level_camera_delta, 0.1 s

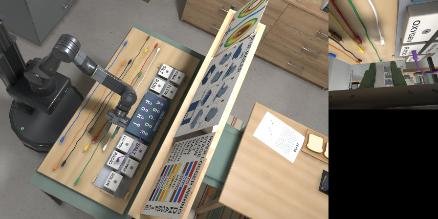R -34 1551 536, -36 65 -67, 88 0 -48, 30. Base. Camera 1667, 14 90 40, 99 -16 0

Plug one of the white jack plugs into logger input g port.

R501526508491492504500 B500500500
